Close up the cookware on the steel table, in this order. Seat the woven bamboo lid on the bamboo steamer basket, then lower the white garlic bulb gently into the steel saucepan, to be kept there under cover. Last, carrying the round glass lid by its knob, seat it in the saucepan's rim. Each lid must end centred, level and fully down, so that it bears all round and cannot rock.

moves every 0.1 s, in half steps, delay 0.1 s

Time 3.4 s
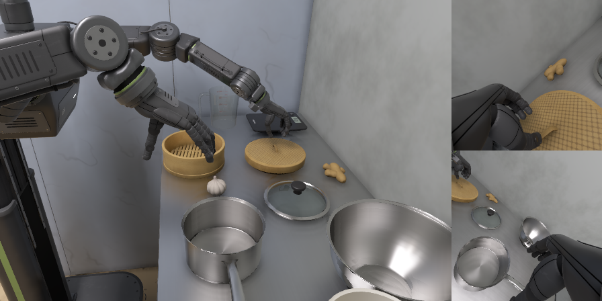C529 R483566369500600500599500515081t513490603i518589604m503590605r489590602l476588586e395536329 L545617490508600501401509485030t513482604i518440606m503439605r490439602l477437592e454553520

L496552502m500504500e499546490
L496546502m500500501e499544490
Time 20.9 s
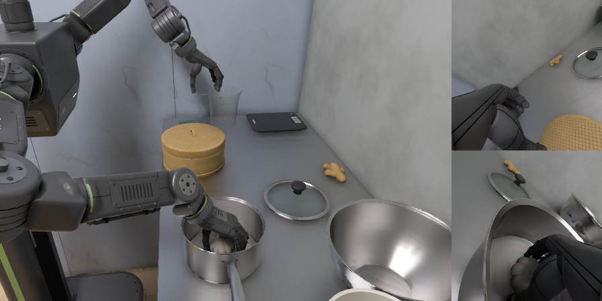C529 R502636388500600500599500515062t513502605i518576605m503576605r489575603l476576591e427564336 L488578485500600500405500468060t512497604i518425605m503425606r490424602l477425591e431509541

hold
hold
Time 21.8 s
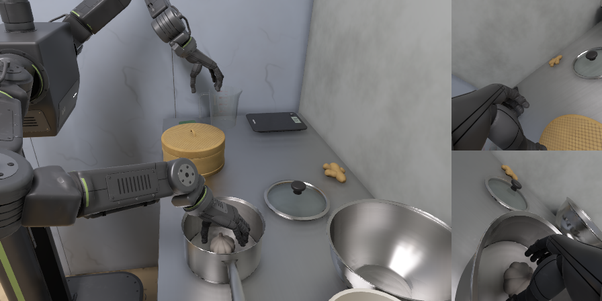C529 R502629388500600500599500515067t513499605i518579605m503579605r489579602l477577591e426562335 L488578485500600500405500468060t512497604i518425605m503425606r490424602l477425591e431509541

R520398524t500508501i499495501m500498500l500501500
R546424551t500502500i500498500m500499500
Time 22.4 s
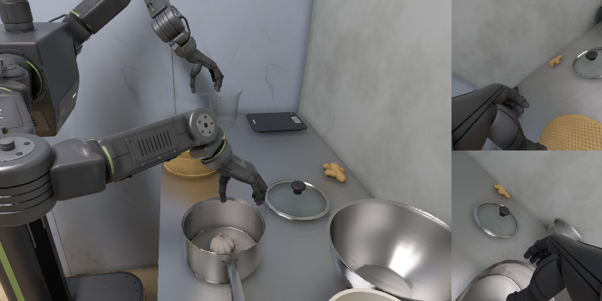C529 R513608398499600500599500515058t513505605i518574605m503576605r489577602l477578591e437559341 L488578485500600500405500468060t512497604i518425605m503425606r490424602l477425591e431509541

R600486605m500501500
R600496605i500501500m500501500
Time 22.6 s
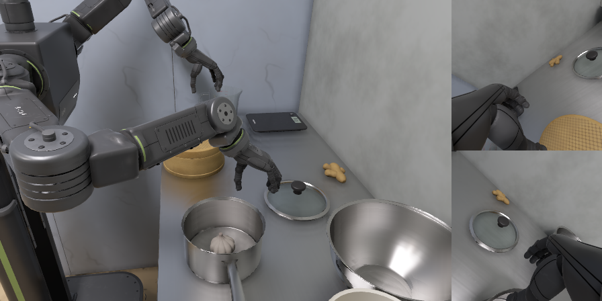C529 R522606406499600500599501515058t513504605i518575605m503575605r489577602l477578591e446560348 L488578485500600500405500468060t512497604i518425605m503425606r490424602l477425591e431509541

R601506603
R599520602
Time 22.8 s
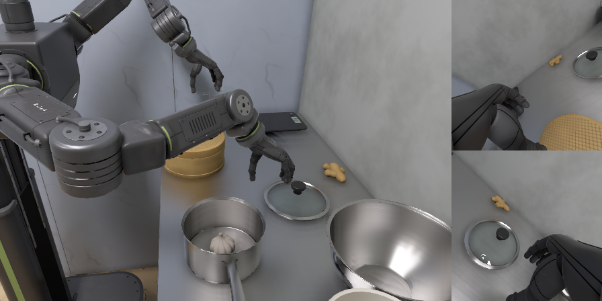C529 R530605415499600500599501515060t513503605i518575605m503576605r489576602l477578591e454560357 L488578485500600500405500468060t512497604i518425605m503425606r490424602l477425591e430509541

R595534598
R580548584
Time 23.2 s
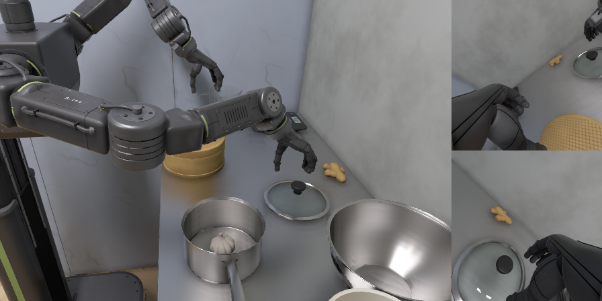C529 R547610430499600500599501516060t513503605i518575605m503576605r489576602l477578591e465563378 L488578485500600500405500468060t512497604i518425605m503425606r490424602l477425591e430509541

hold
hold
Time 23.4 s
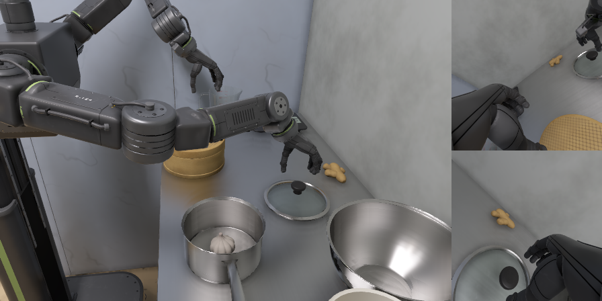C529 R551614435499600500599501516060t513503605i518575605m503576605r489576602l477578591e467564386 L488578486500600500405500468060t512497604i518425605m503425606r490424602l477425591e430508541

hold
hold
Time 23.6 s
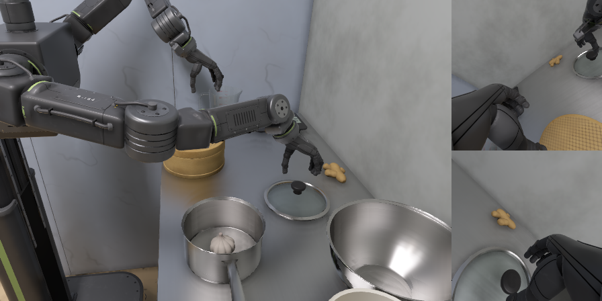C529 R552615436500600500599500515060t513503605i518575605m503576605r489576602l477578591e467565387 L488578486500600500405500468060t512497604i518425605m503425606r490424602l477425591e430508541

hold
hold
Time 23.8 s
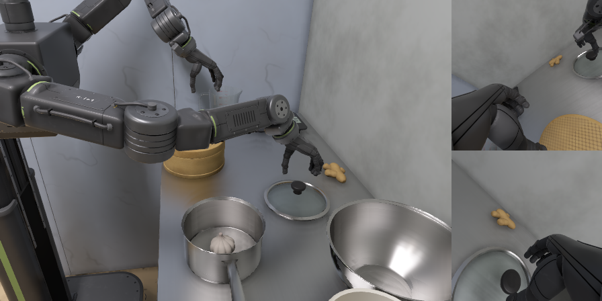C529 R552615435500600500599500515060t513503605i518575605m503576605r489576602l477578591e467565387 L488578485500600500405500468060t512497604i518425605m503425606r490424602l477425591e430508541

hold
R497500498
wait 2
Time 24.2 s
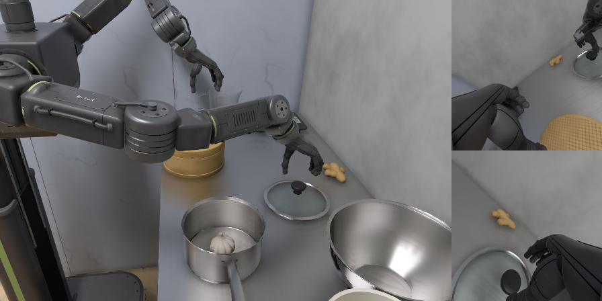C529 R552615435500600500599500515060t513503605i518575605m503576605r489576602l477578591e467565387 L488578485500600500405500468060t512497604i518425605m503425606r490424602l477425591e430509541

hold
R498516499
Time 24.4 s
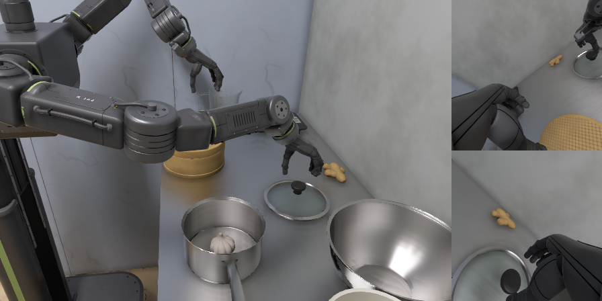C529 R552616435500600500599500515060t513503605i518575605m503576605r489576602l477578591e467565387 L488578485500600500405500468060t512497604i518425605m503425606r490424602l477425591e430509541

R498536499t500501500i500497500m500497500r500498500l500498501
R498556499500502500500t500503500i500496500m500496500r500496500l500496501
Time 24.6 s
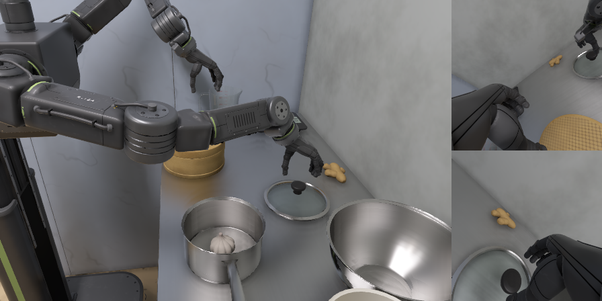C529 R552617435500600500599500515060t513503605i518575605m503576605r489576602l477578591e467565387 L488578485500600500405500468060t512497604i518425605m503425606r490424602l477425591e430509541

R498564499
R498556499t500501500i500499500m500499500
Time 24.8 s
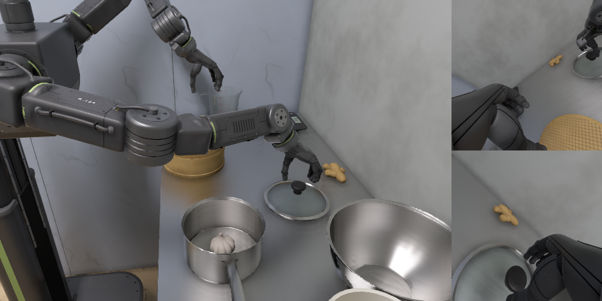C529 R552622435500600500599500515056t513504605i518572605m503573605r489574602l477575592e467567388 L488578485500600500405500468060t512497604i518425605m503425606r490424602l477425591e430509541

R497544498500500500500t500507500i500495500m500498500r500499500
R496524500t500501500i500499500m500499500
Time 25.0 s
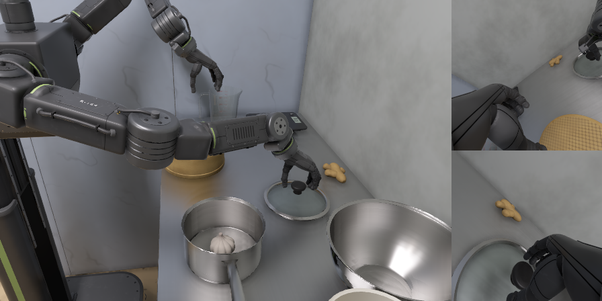C529 R552627435500600500599500515054t513505605i518572605m503572605r489573602l477574592e467570389 L488578485500600500405500468060t512497604i518425605m503425606r490424602l477425591e430509541

Rt500507500i500496500m500497500
Rt500499500i500502500m500501500
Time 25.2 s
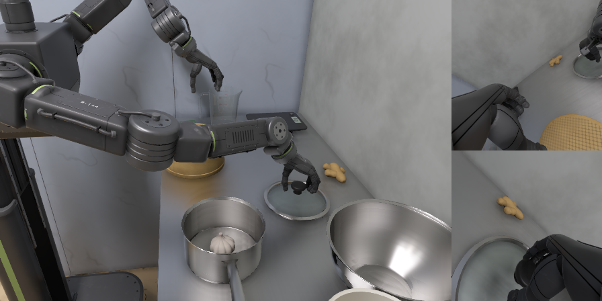C529 R552629435500600500599500515050t513508605i518569605m503571605r489572602l477574592e467571390 L488578485500600500405500468060t512497604i518425605m503425606r490424602l477425591e430508541

Rt500501500i500497500m500497500r500497500l500497500
R497498501t500503500i500495500m500495500r500495500l500495500
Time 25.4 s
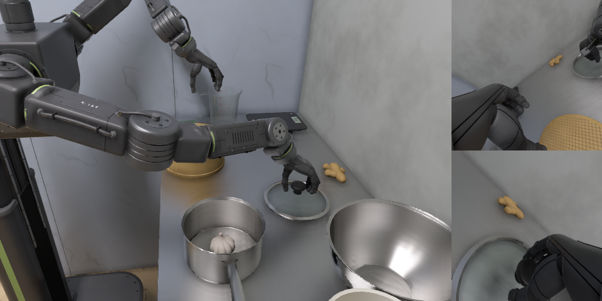C529 R552629435500600500599500515048t513510605i518569605m503571605r489572602l477574592e467571390 L488578485500600500405500468060t512497604i518425605m503425606r490424602l477425591e430508541

Ri500495500r500495500l500495500
Ri500495500m500495500r500495500l500496500
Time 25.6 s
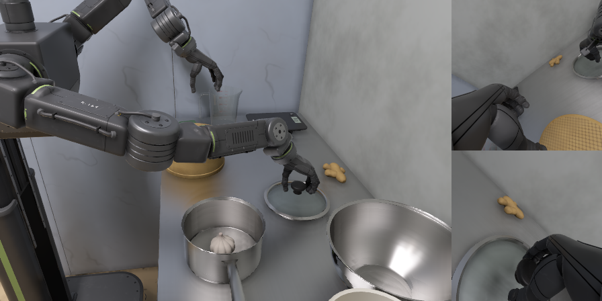C529 R552629435500600500599500515043t513511605i518566605m503567605r489569602l477570592e467571390 L488578485500600500405500468060t512497604i518425605m503425606r490424602l477425591e430508541

Rt500504500i500495500m500495500r500495500l500495500
Rt499504500i500495500m500495500r500495500
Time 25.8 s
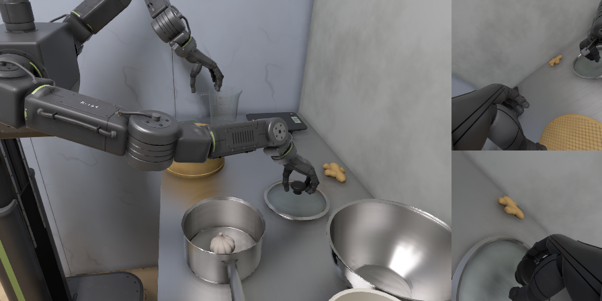C529 R552629435500600500599500515039t513513605i518563605m504565605r489566602l477567592e467571390 L488578485500600500405500468060t512497604i518425605m503425606r490424602l477425591e430509541

Rt499504500i500495500m500495500r500495500l500496500
Rt500505500i500499500m500495500r500494500l500495500
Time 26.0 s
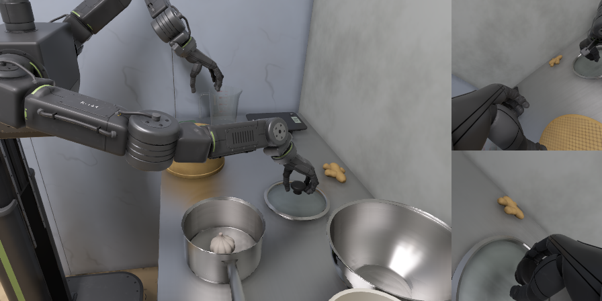C529 R552629435500600500599500515033t513515605i518561605m504561605r489563602l477564592e467571390 L488578485500600500405500468060t512497604i518425605m503425606r490424602l477425591e430509541

Rt500506500i500501500m500495500r500494500
Rt500506500m500495500r500494500l500495500
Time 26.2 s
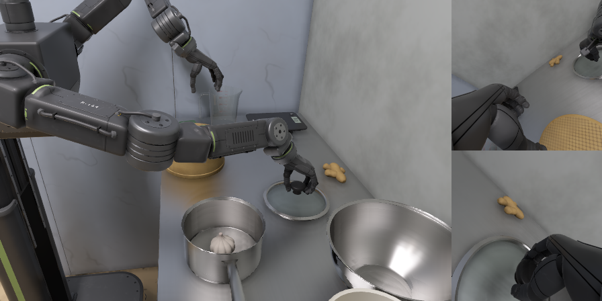C529 R552629435500600500599500515029t513518605i518560606m504559605r489559602l477561592e467571390 L488578485500600500405500468060t512497604i518425605m503425606r490424602l477425591e430509541

Rt500506498i500496499m500498499r500494500l500494500
Rt501518495i500489498m500495498
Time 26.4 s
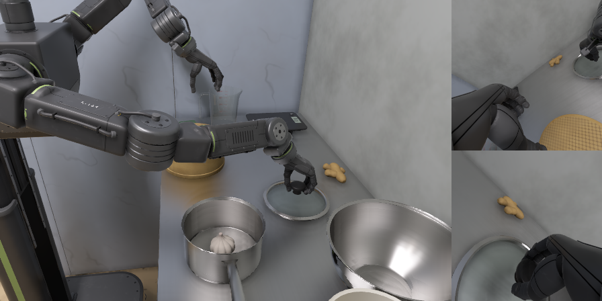C529 R552629435500600500599500515028t513519605i518561605m503558606r489556602l477559592e467571390 L488578485500600500405500468060t512497604i518425605m503425606r490424602l477425591e430508541

Rt503529489i499483496m500492497
Rt503531487i499483495m500490496
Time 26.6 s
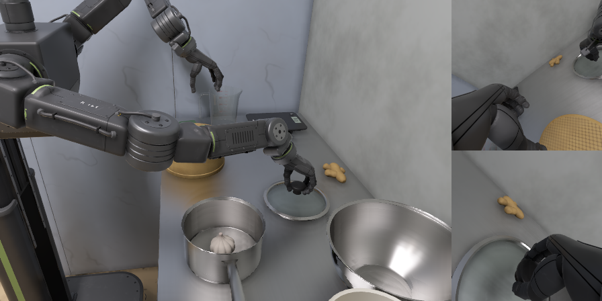C529 R552629435500600500599500515025t513521604i518558605m503557605r489553602l477555592e467571390 L488578485500600500405500468060t512497604i518425605m503425606r490424602l477425591e430509541

R496494500t503531487i499483495m500489496r500499500l500499500
R497484501t503529488
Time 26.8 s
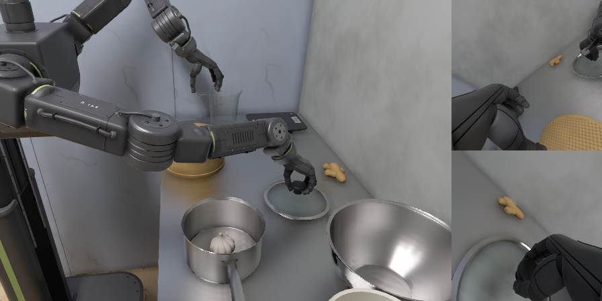C529 R552629435500600500599500515022t513523604i518558605m503557605r489553603l477555592e467571390 L488578485500600500405500468060t512497604i518425605m503425606r490424602l477425591e430509541

R497466501m501489496r500498499l500499500
R497440501i499482494
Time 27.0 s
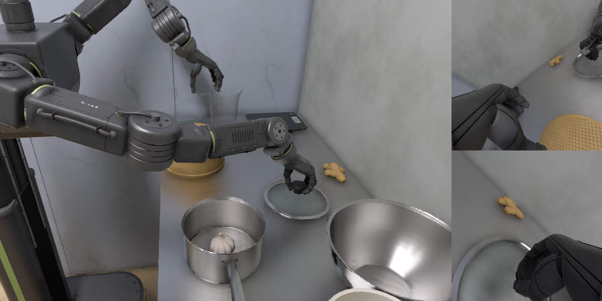C529 R552628435500600500599500515022t513523604i518558605m503557605r489553603l477554592e467571389 L488578485500600500405500468060t512497604i518425605m503425606r490424602l477425591e430509541

R496418500
R496406500
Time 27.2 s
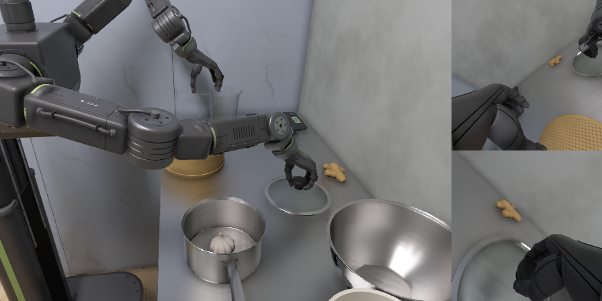C529 R552624435500600500599500515022t513523604i517558605m503557605r489552602l477554592e467569389 L488578485500600500405500468060t512497604i518425605m503425606r490424602l477425591e430508541

R496410500
R497436501
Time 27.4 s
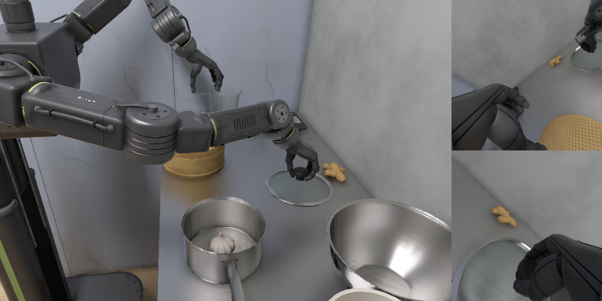C529 R552616435500600500599500515022t513523604i517558605m503557605r489552602l477554592e467566387 L488578485500600500405500468060t512497604i518425605m503425606r490424602l477425591e430508541

R497464501
hold
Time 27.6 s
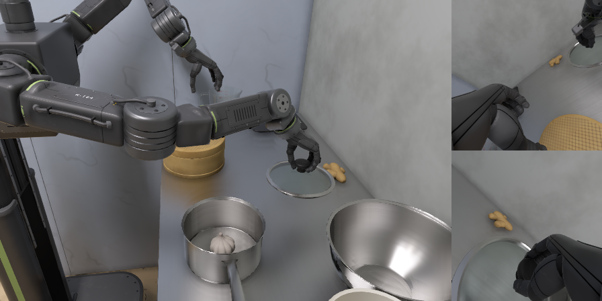C529 R552611435500600500599500515022t513523604i517558605m503557605r489552602l477554592e468563386 L488578485500600500405500468060t512497604i518425605m503425606r490424602l477425591e430508541

hold
hold
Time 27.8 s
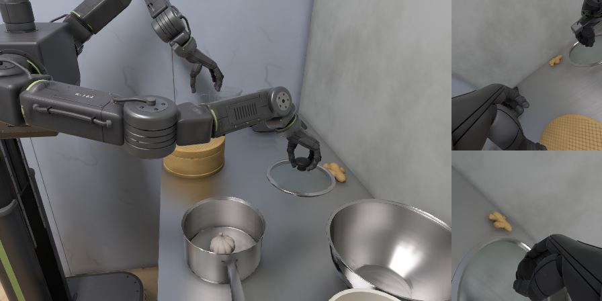C529 R552610435500600500599500515022t513523604i517558605m503557605r489552602l477554592e468562386 L488578485500600500405500468060t512497604i518425605m503425606r490424602l477425591e430508541

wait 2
R479482485t501528488
R460468466
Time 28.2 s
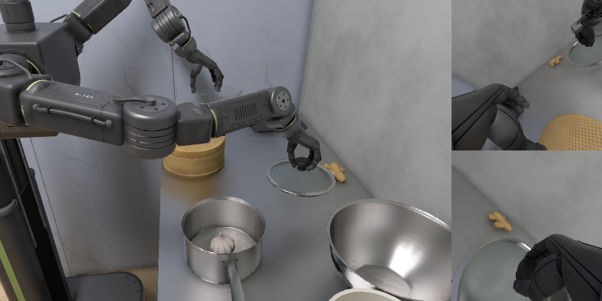C529 R552610435500600500599500515022t513523604i517558605m503557605r489552602l477554592e468562386 L488578485500600500405500468060t512497604i518425605m503425606r490424602l477425591e430508541

R436452440
R420444421
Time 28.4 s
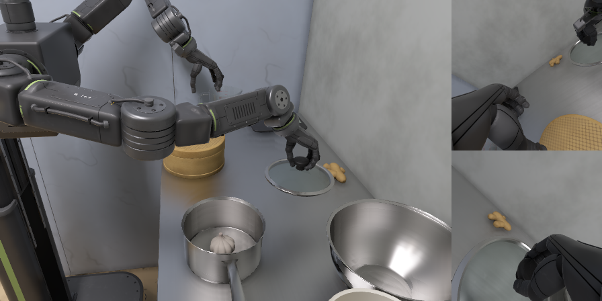C529 R550608433500600500599500515022t513523604i517558605m503557605r489552602l477554592e467562382 L488578486500600499405500468060t512497604i518425605m503425606r490424602l477425591e430508541

R406442408
R399444404
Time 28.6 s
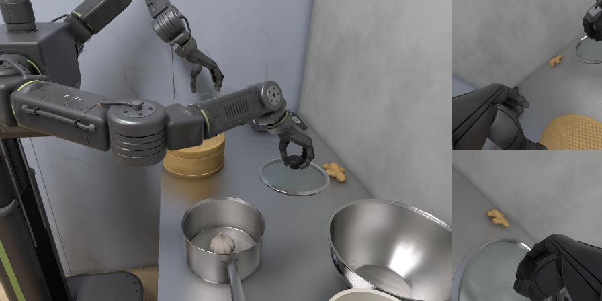C529 R544604427500600500599500515022t512523604i517558605m503557605r489552602l477554592e463560373 L488578485500600499405500468060t512497604i518425605m503425606r490424602l477425591e430508542

R396450402
R394458401
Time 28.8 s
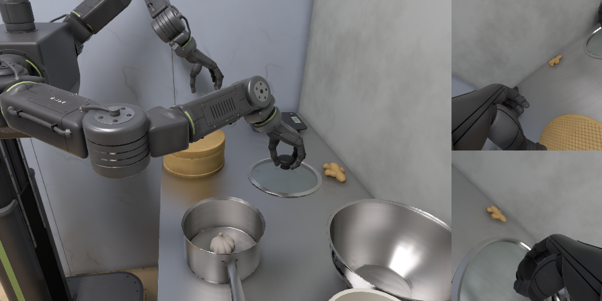C529 R536600419501600500599499515022t512523604i517558605m503557605r489552602l477554592e458558363 L488578485500600500405500468060t512497604i518425605m503425606r490424602l477425591e430508542

R393470400
R392482397
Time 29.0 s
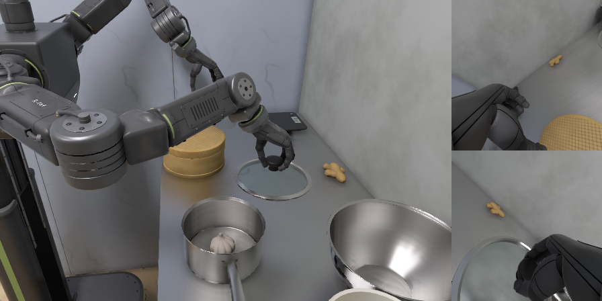C529 R528596411501600500599499515022t512523604i517558605m503557605r489552602l477554592e451557353 L488578485500600500405500468060t512497604i518425605m503425606r490424602l477425591e430509542

R394498398
R398516403
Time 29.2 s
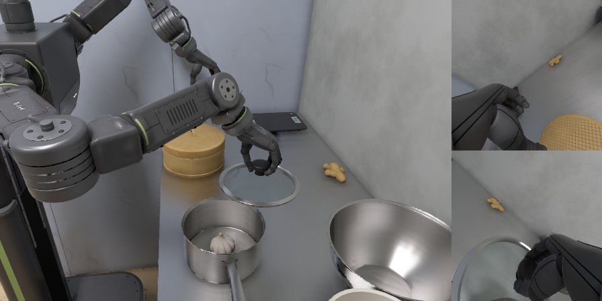C529 R519595403501600500599499515022t512523604i517558605m503557605r489552602l477554592e442556345 L488578485500600499405500468060t512497604i518425605m503425606r490424602l477425591e430509542

R412532418
R430538439
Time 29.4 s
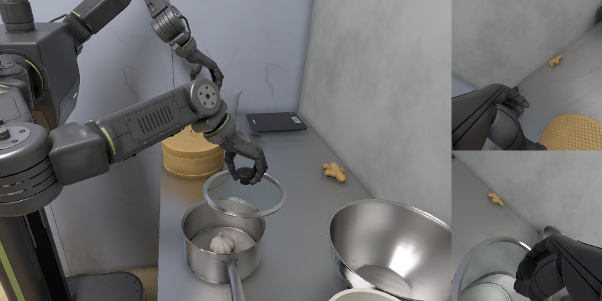C529 R510596395501600500599499515022t512523604i517558605m503557605r489552602l477554592e433556338 L488578485500600500405500468060t512497604i518425605m503425606r490424602l477425591e430509542

R455530463
hold
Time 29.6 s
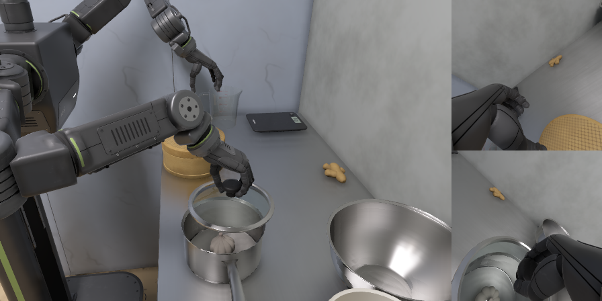C529 R504599389501600500599499515022t512523604i517558605m503557605r489552602l477554592e425556334 L488578485500600500405500468060t512497604i518425605m503425606r490424602l477425591e430509542

hold
R496498500500500500500t502527489
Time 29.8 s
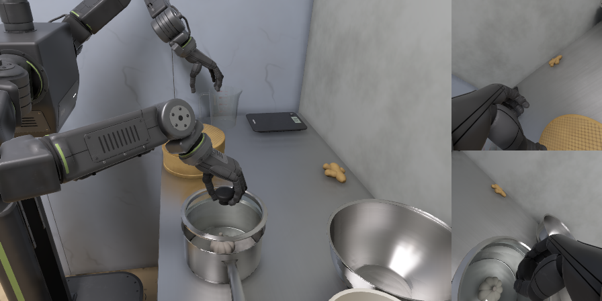C529 R501601387500600500599500515022t512523604i517558605m503557605r489552602l477554592e422556333 L488578485500600500405500468060t512497604i518425605m503425606r490424602l477425591e430509542

R497496501
hold
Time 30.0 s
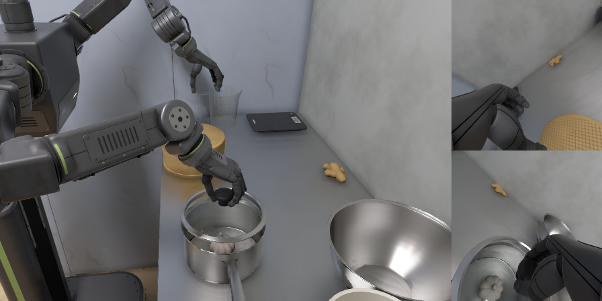C529 R501601386500600500599500515022t512523604i517558605m503557605r489552602l477554592e421555333 L488578485500600500405500468060t512497604i518425605m503425606r490424602l477425591e430509542

hold
hold
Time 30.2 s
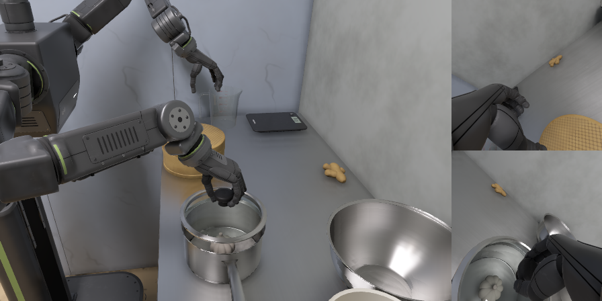C529 R501601386500600500599500515022t512523604i517558605m503557605r489552602l477554592e421555332 L488578485500600500405500468060t512497604i518425605m503425606r490424602l477425591e431509542

hold
R498494503
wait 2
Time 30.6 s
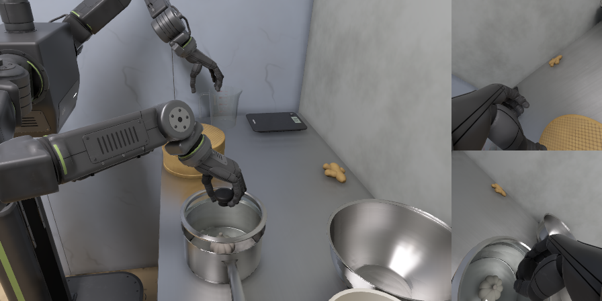C529 R501601386500600500599500515022t512523604i517558605m503557605r489552602l477554592e421555332 L488578485500600500405500468060t512497604i518425605m503425606r490424602l477425591e431509542

hold
R496504502501500498500
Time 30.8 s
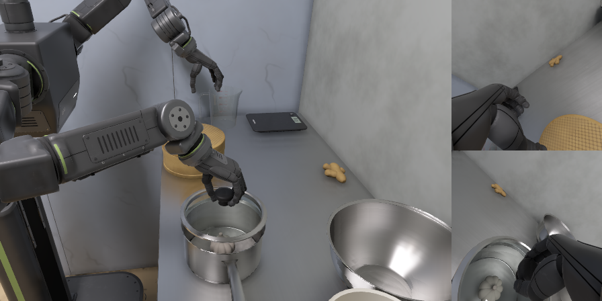C529 R501601386500600500599500515022t512523604i517558605m503557605r489552602l477554592e421555333 L488578485500600500405500468060t512497604i518425605m503425606r490424602l477425591e431509542

R496512502504500498500
R496518502
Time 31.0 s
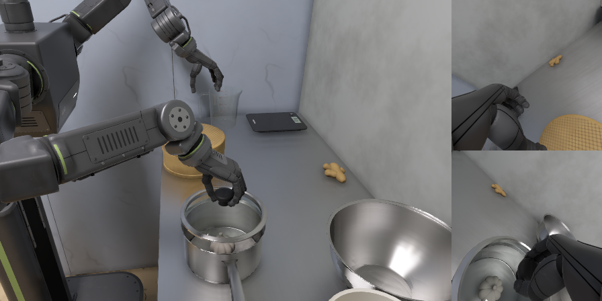C529 R501602386500600500599500515022t512523604i517558605m503557605r489552602l477554592e421555333 L488578485500600500405500468060t512497604i518425605m503425606r490424602l477425591e430509542

R496520502504500498500
R497522501
